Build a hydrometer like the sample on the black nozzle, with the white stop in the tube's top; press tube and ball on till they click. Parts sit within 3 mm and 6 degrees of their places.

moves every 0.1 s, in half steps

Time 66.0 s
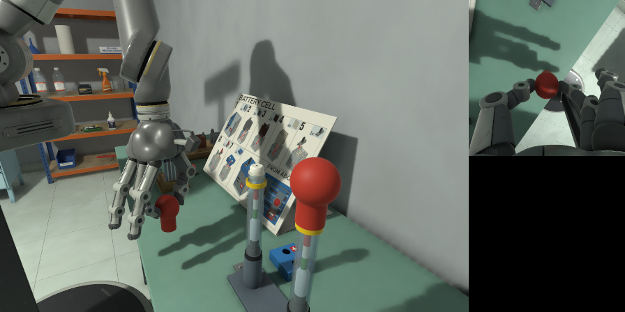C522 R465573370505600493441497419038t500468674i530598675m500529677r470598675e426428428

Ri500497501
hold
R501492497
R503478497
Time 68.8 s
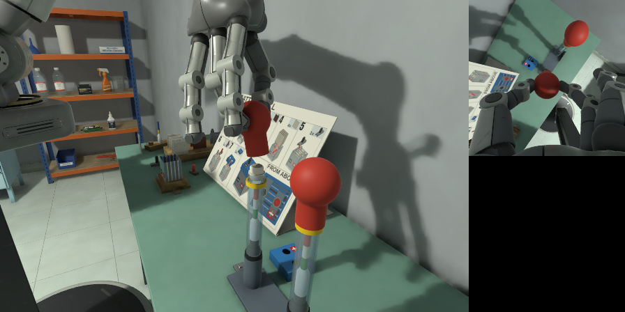C522 R506520345525595481446498416039t500468674i530595676m500530677r470595676e422424424

R497508499
R495516497
R495524497
R497528497
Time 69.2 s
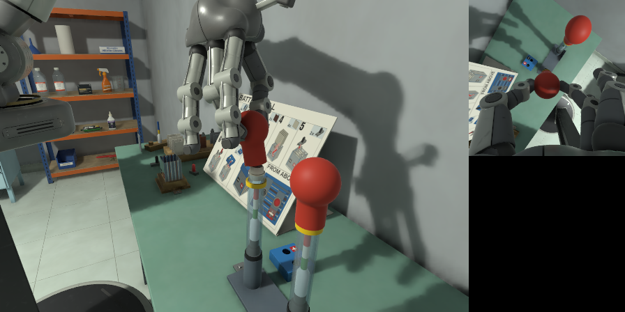C522 R505524344525595482446498416039t500468674i530595676m500530677r470595676e423425424

R499524498
R499516498
R504508499501500504500
R509504495504500507500
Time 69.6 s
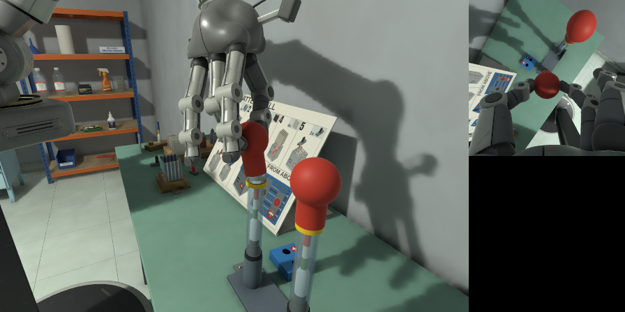C522 R506527344523596482446497416040t500467674i530595676m500531678r470595676e425426423

R514504491509500514500t500541482m500439463
R513502489512498519500
R512506492515500520500
R508508493512500519500
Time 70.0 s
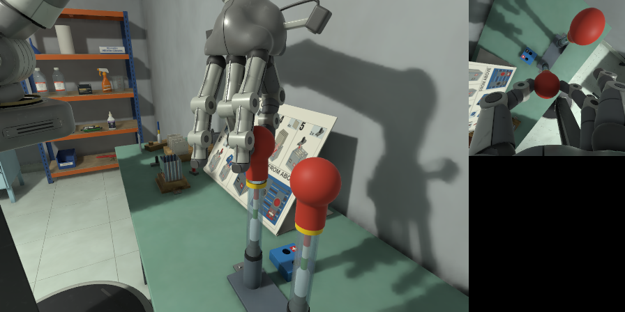C522 R508528342509599491446497416041t500467675i530595676m500531678r470595676e434433418

R505510496507500510500
R502512499503500503500
hold
hold
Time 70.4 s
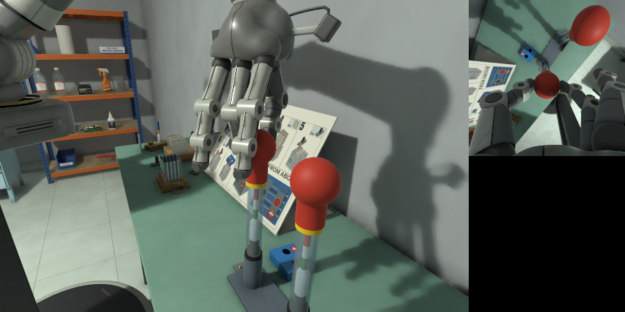C522 R508529342506600494447498415041t500467675i530595676m500531678r470595676e438436415

hold
hold
hold
hold
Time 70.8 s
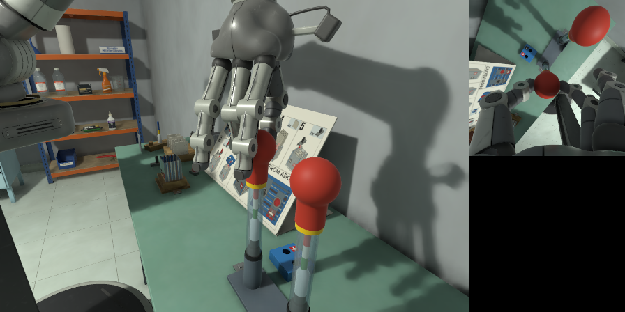C522 R508529342506600494447498415042t500467675i530595676m500532678r470595676e438436415

hold
hold
hold
hold
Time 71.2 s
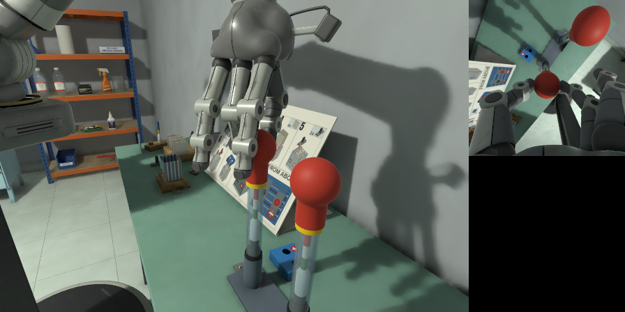C522 R508529342506600494447498415042t500467675i530595676m500532678r470595676e438436415

hold
hold
hold
hold
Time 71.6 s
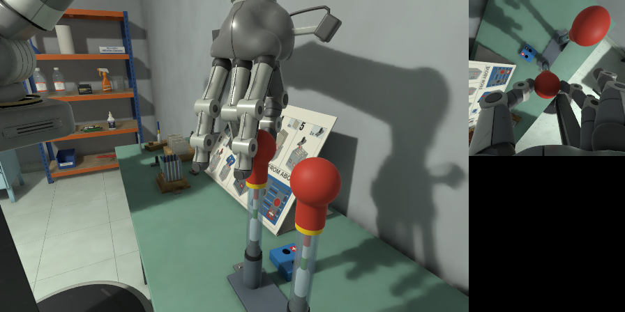C522 R508529342506600494447498415042t500467675i530595676m500532678r470595676e438436415

R500510500
R500516500
R498524501
R498534501
R500540500
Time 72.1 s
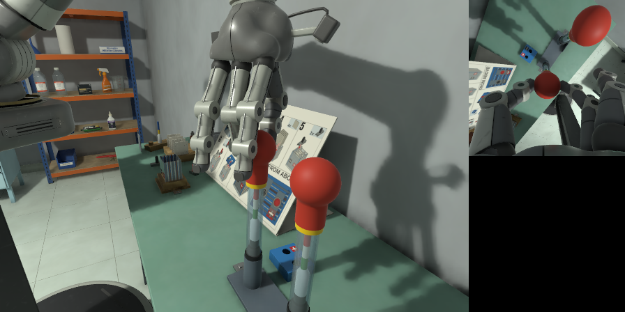C522 R508530342507600494447498415042t500467675i530595676m500532678r470595676e438436415

hold
hold
R500530500
R500522500
R500516500
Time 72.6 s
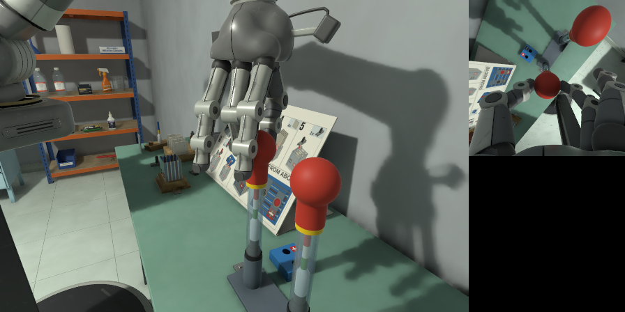C522 R509530342506600494447498415042t500467674i530595676m500533678r470595676e438436415

R500510500
R500510500
R500508500
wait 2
R500516500
R498524501
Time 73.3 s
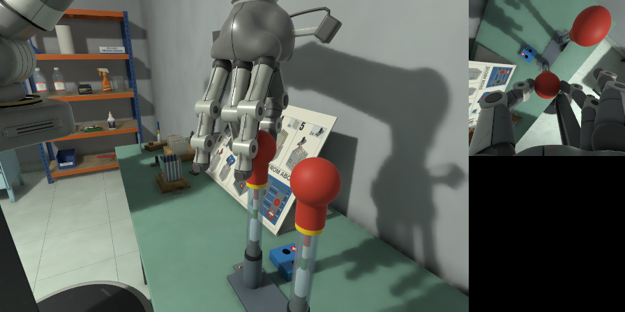C522 R509530342506600494447498415042t500467675i530595676m500532678r470595676e438436415

R498530501
R500536500
R500542500
R500546500
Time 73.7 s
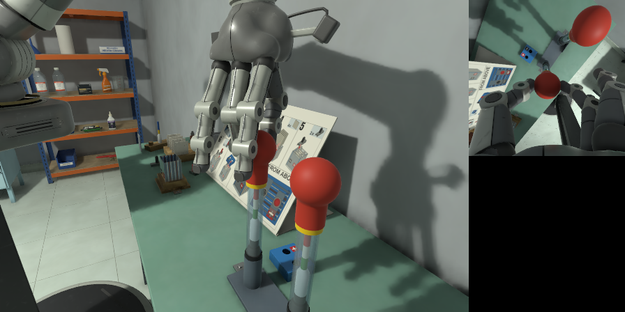C522 R509530342507600493447498415042t500467674i530595676m500533677r470595676e438436415

R500548500
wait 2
R500550500
hold
R498552501
R500550500
R500540500
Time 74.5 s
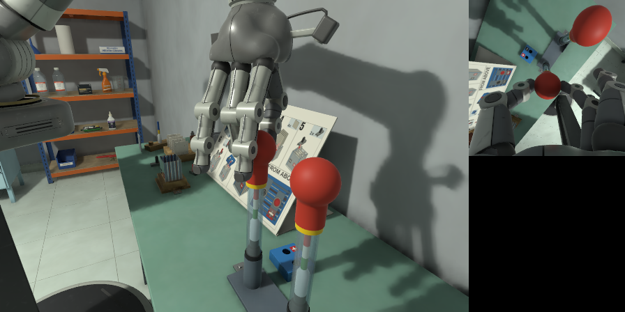C522 R509530342508599493447498415042t500468674i530595676m500533677r470595676e438436415

R500528500
R500518500
R500510500
R499508498
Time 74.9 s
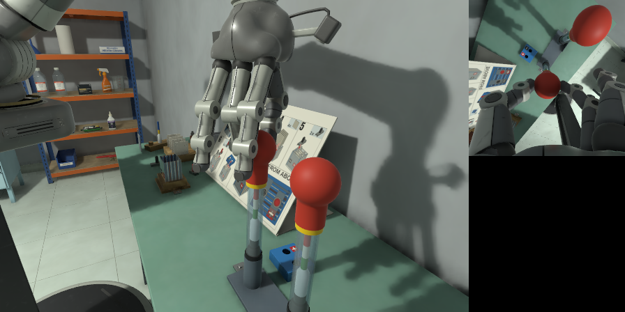C522 R509530342506600494447498415042t500467674i530595676m500533677r470595676e438436415

hold
R498508501
hold
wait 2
R500502500
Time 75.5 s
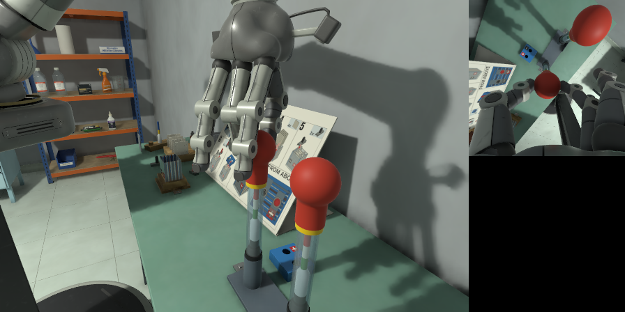C522 R508530342506600494447498415042t500467674i530595676m500533677r470595676e438436415

R500496500
R499492498
R497488499
R498490501
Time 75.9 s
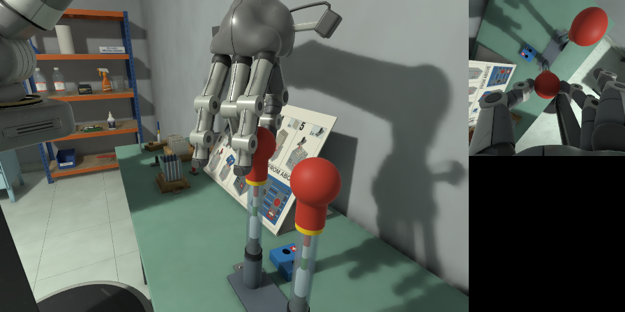C522 R508528342506600494447498415042t500467674i530595676m500533678r470595676e437435415

hold
R500498500
hold
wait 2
R500506500
